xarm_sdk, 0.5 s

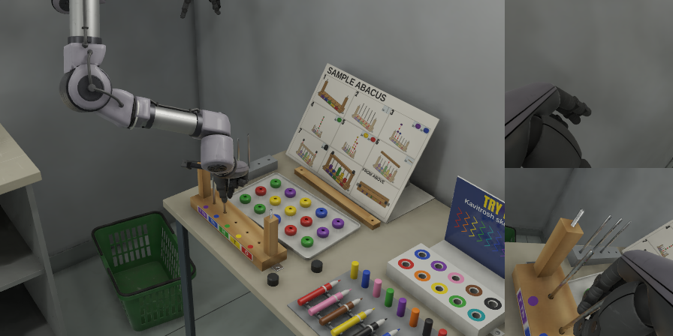R 271 -355 87, 1 1 -100, 57 82 2, 1, tips 16 37 125, 21 58 125, 5 49 119, -11 40 66, -27 37 59. L 425 338 315, 0 0 -100, -100 0 0, 96, tips 15 12 123, 26 -105 124, 5 -106 125, -16 -106 122, -40 -102 103. Base. Camera -143 -1648 1073, 29 78 -55, 93 -36 0
right.set_servo_cartesian([270.9, -354.9, 86.8, 179.0, 0.0, 145.4])
right.set_gripper_position(12)
right.move_thumb(16.1, 37.1, 125.0)
right.move_index(21.4, 57.8, 125.2)
right.move_middle(5.0, 49.1, 119.1)
right.move_ring(-11.3, 40.1, 66.1)
right.move_little(-27.0, 37.5, 59.5)
left.set_servo_cartesian([425.4, 337.7, 315.1, -180.0, 0.0, -90.0])
left.set_gripper_position(850)
left.move_thumb(15.0, 12.0, 123.1)
left.move_index(25.9, -105.4, 124.4)
left.move_middle(5.0, -106.2, 125.3)
left.move_ring(-16.1, -106.3, 121.7)
left.move_little(-39.7, -102.0, 103.2)
base.move(0.0, 0.0, 0.0)

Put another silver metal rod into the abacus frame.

right.set_servo_cartesian([282.5, -340.0, 172.0, 178.9, 0.0, 145.6])
right.set_gripper_position(161)
right.move_thumb(15.6, 29.9, 125.0)
right.move_index(21.8, 63.2, 125.4)
right.move_middle(5.0, 62.7, 124.4)
right.move_ring(-11.3, 40.1, 66.3)
right.move_little(-27.0, 37.5, 59.6)
left.set_servo_cartesian([425.3, 337.5, 315.1, -180.0, 0.0, -90.0])
base.move(0.0, 0.1, 0.0)
